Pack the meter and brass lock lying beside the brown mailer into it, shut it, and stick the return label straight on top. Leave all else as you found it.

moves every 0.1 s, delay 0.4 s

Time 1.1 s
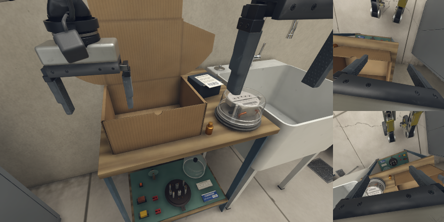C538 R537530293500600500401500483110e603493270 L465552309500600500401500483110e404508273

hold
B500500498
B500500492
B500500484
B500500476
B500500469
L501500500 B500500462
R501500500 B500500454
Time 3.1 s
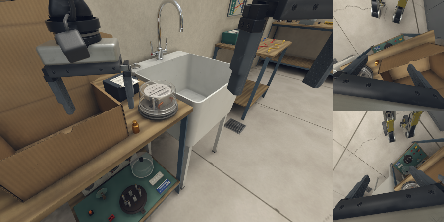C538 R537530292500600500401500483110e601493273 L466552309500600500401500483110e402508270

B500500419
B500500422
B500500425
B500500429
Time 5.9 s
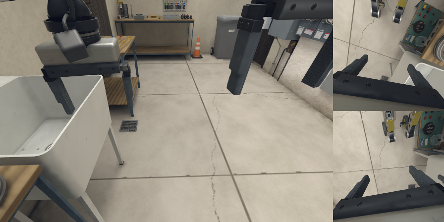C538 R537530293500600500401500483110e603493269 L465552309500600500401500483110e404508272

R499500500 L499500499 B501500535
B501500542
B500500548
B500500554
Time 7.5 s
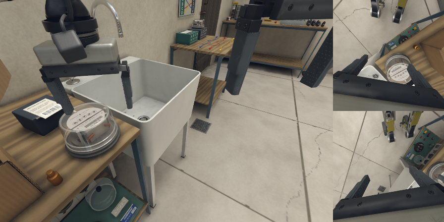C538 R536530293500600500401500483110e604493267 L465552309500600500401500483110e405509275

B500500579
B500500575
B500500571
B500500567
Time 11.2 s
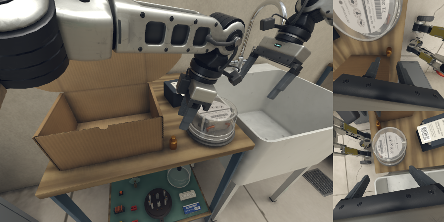C538 R564559346460591488470499595110e607515284 L510572321474596500499499400046e463511285

L500501500
L499505500
L497512500
L494522500
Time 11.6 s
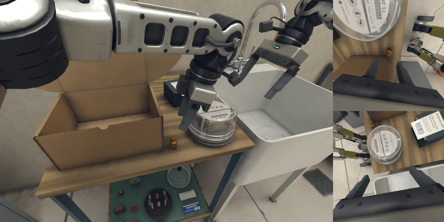C538 R565561348459591489475500597110e607516284 L510572321474597500499500400046e463511285

L492530500
L490534500
L490534500
L492529500e495509504
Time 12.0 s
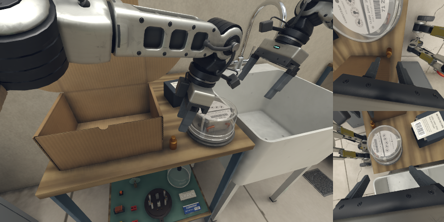C538 R565560348459591490475500597110e607516284 L510575321474596500499500400046e462512285

L494523500
L496516499
L498510500
L499504500
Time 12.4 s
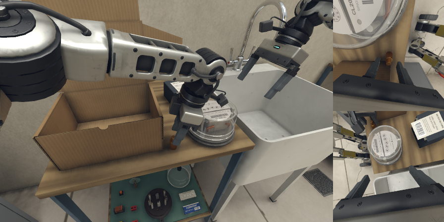C538 R565560348459591490475500597110e607515284 L506589321474597500499500400046e458518288

hold
hold
L500500501501500500460
L500500500500500500460
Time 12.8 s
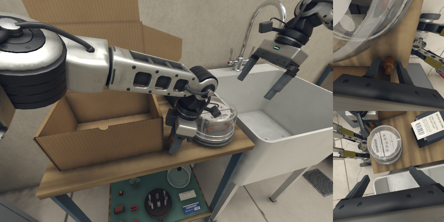C538 R565561348459591490475500597110e607516284 L504597321474597500499499400046e458521289

L500500500500500500468
hold
hold
hold
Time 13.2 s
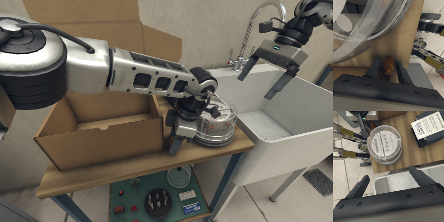C538 R565561348459591489475500597110e607516284 L504597321474597500499500400032e457521289

L501491500
L503480500
L504464500
L505452500500499500500
L503445500500498500500
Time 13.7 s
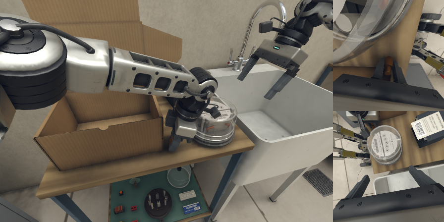C538 R565561348459591490475500597110e607516284 L504597321474597500499500400023e457521289

L500444499500497500500
L489449500500496500500
L476457501499495500500
L461470502499495500500
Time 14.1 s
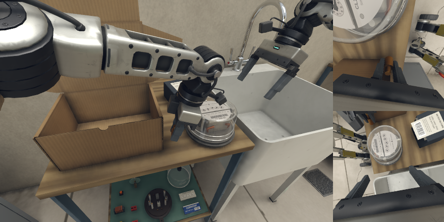C538 R565561348459591489475500597110e607516284 L505583321474597500499500400023e458514287

L450482503500495500500e458484493
L443492503500495500500
L442497503500495500500
L441500504500495501500
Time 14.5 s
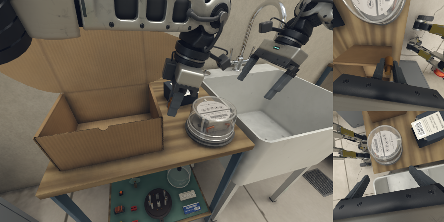C538 R565561348459591489475500597110e607516284 L500561321474597499505500400023e454505284

L441501505499495501500
L442503505499495500500
L444507504500495500500e463503487
L448516503500495500500e467506488
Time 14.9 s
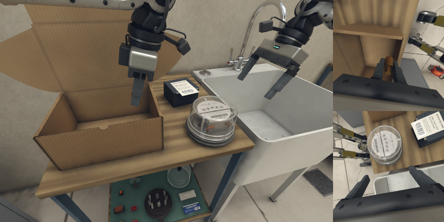C538 R565561348459591489475500597110e607516284 L477556323475597497512500401023e434499280

L454526502500495500500
L463538501
L473546501500498501500
L484551500
